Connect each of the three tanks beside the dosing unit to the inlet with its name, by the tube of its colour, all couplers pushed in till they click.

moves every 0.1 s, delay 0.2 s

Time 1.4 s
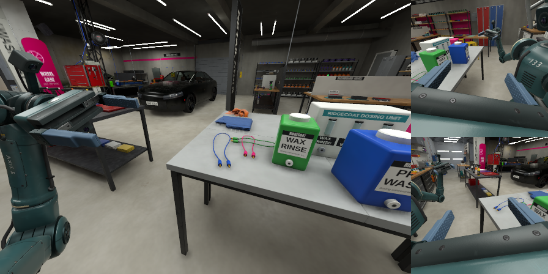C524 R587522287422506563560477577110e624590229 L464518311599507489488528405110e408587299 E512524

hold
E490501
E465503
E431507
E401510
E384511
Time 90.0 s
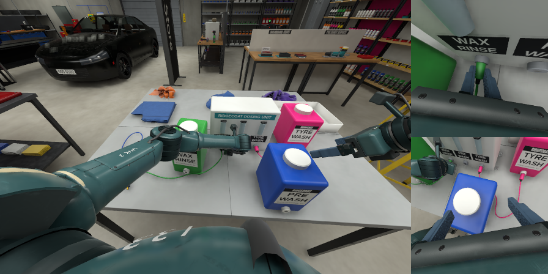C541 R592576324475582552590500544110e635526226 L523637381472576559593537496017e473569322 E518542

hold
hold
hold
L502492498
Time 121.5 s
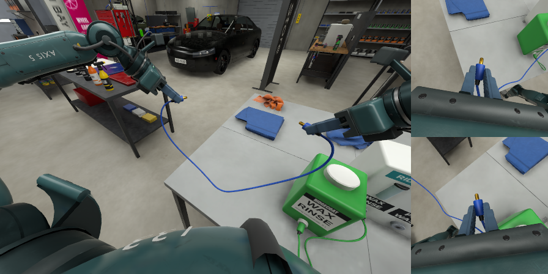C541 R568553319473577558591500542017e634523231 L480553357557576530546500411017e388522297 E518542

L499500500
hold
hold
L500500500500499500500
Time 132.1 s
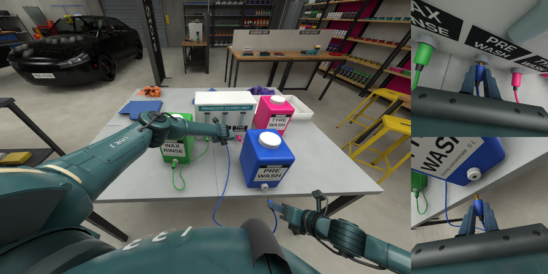C541 R565638309461568562587550500017e633565226 L528637400516577562597475505017e466561328 E518542

L502507519
hold
L501507519
L500506520
L501505520
L501504520
hold
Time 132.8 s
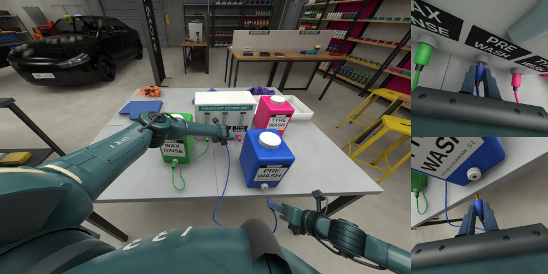C541 R565638309461568562587550500017e633565226 L528637400516576562597475506017e466561328 E518542

hold
L502505522504500484500
L503506523504500472500
L503506523503499477500e488513498
L501503503499500501500
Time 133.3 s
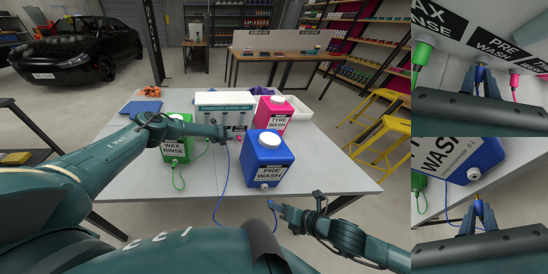C541 R566638308461568562587550500017e633565226 L528637402529571564591459504015e460563328 E518542

L501503503
hold
hold
hold
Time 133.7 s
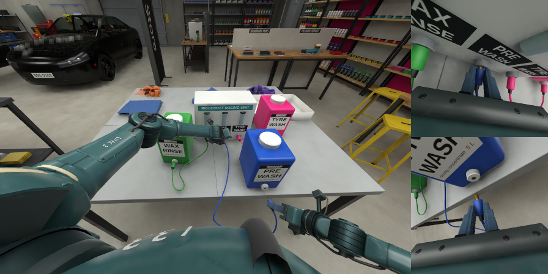C541 R565638308461568562587550500017e633565225 L528637401529572563591460505017e459562328 E518542

L501503503500500500510
L501503501500500500508
L502504496500500502500
L502503490500500505500
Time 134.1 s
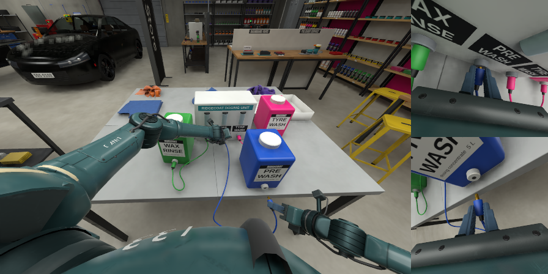C541 R565638308461568562587550500017e632565225 L528638401529572563591460505025e459562328 E518542

L502502484500500509500
L500500483501500510500
L501501485500500508500
L501501490500500505500
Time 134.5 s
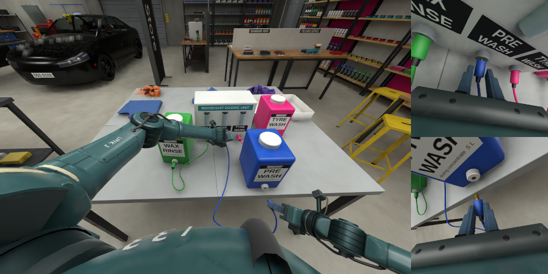C541 R565638308461568562587550500017e632565225 L528639395521574564595469504025e460561328 E518542

L501501495
hold
hold
L500500500500500500475
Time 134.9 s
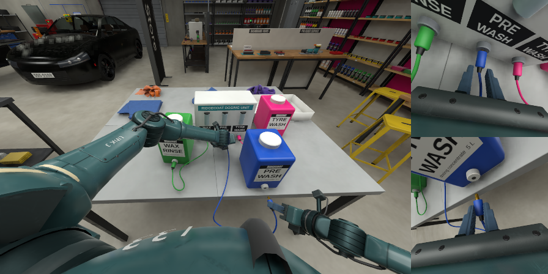C541 R565638308461568562587550500017e632565225 L528639393518575564596474504025e461561328 E518542

hold
hold
hold
hold
hold
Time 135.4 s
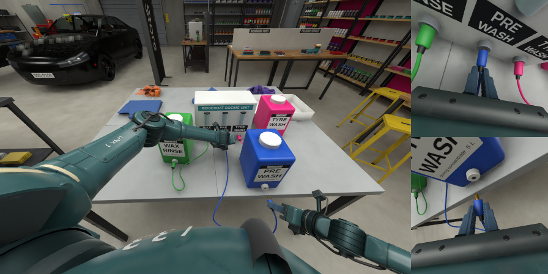C541 R565638308461568562587550500017e632565225 L528639392517575563596474504008e461561328 E518542

hold
L501500505
L501500508
L501501511
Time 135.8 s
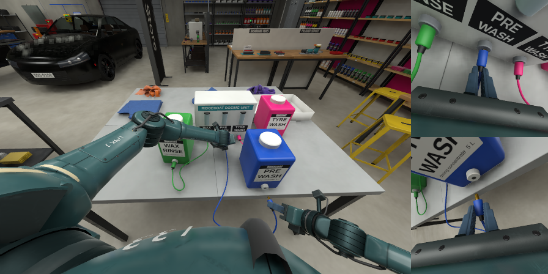C541 R565638308461568562587550500017e632565225 L528639392517575563596474505007e461561328 E518542

L501502514
L501503518
L501503521
L501504524
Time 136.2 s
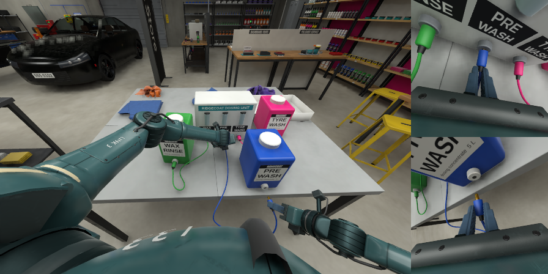C541 R565638308461568562587550500017e633565226 L529639393517576563596474505007e463562328 E518542

L501504526
hold
hold
L501505504499500500500
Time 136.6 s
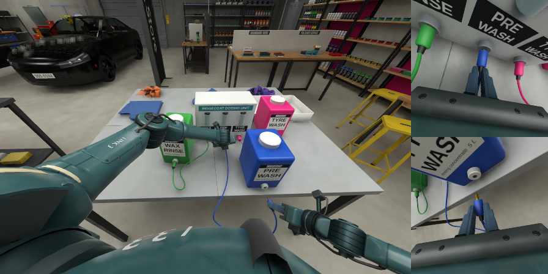C541 R566638309461568562587550500017e633565227 L529639394517577562597475506007e464562329 E518542

hold
hold
hold
hold
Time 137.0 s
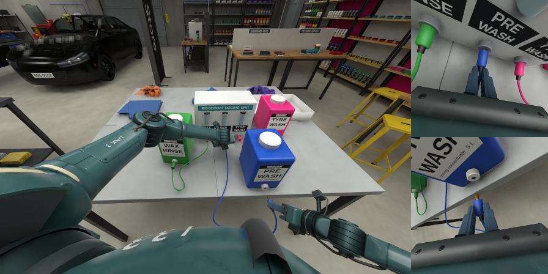C541 R565638308461568562587550500017e633565225 L529639393516578561597475507007e462561328 E518542

hold
hold
L501503510502502500500
L501501515503502499500
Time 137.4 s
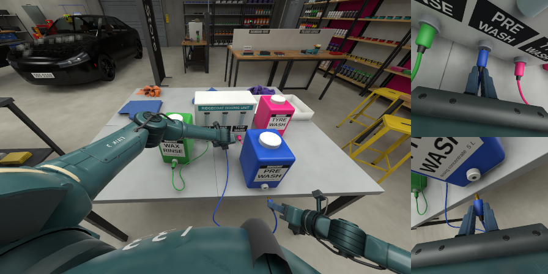C541 R565638308461568562587550500017e632565225 L529639393516578561597475507007e462561328 E518542

L500500520503502499500
L500500524
L499501525
L499502525
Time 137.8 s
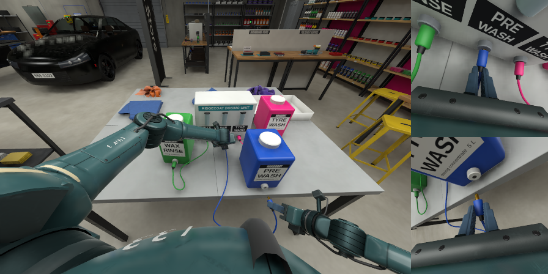C541 R565638309461568562587550500017e633565226 L529639394517577561597475505007e463562329 E518542

L499504525
L500505525
L501505525
L502504525
L502503525
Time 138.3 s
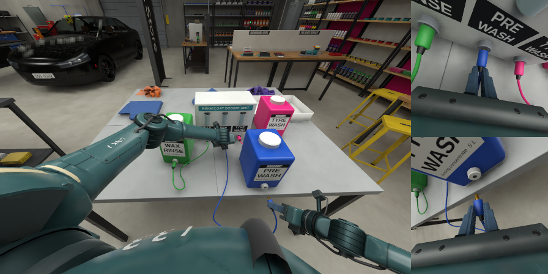C541 R566638309461568562587550500017e633565227 L529639394517577561597475505007e463562329 E518542

L502501525
L501505504499500500500
hold
hold
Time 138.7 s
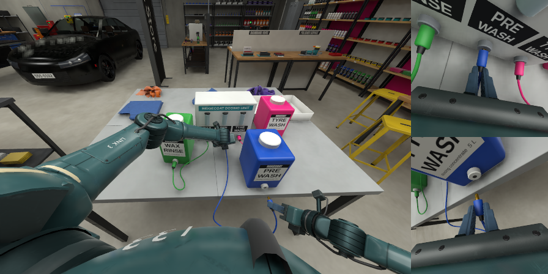C541 R565638309461568562587550500017e633565226 L529639394517578561597475505007e462562329 E518542

hold
hold
hold
hold
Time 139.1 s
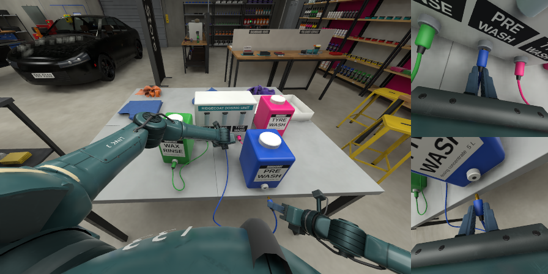C541 R565638308461568562587550500017e632565225 L528639393517578560597475506007e462562328 E518542

L501504512502501500500
L501503519503502500500
L500502523503502502500
L500501526503501504500
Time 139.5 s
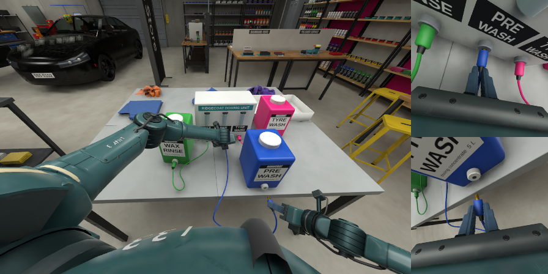C541 R565638309461568562587550500017e633565226 L529639394517578561597475505007e463562328 E518542

L500501527503501498500
L500501528504501491500
L500501529504501496500
L499501528504500506500
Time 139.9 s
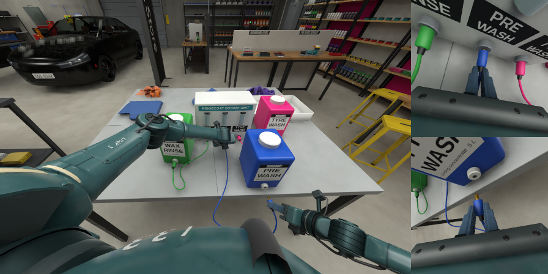C541 R565638309461568562587550500017e633565227 L529640394519578560596473504007e462562329 E518542

L500501523504500505500
L502505504499500498500
hold
hold
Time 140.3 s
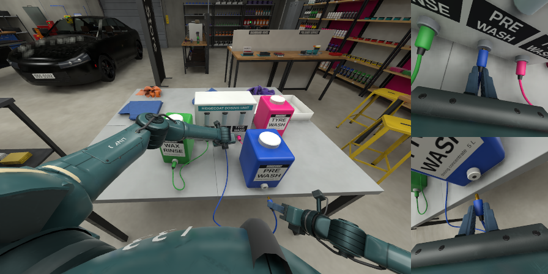C541 R565638308461568562587550500017e632565226 L528640393516579559597477505007e462562328 E518542

hold
hold
hold
hold
L502505511502501500500
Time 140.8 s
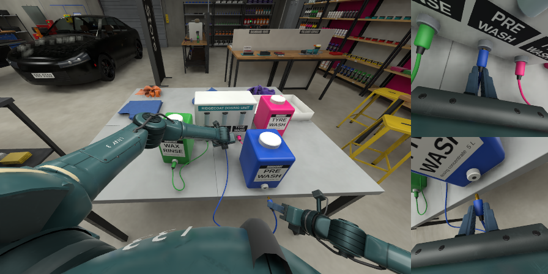C541 R565638308461568562587550500017e633565225 L529640393517579559597475506007e462562328 E518542

L502506516504501499500
L502506520504502499500
L502506522
L502506522
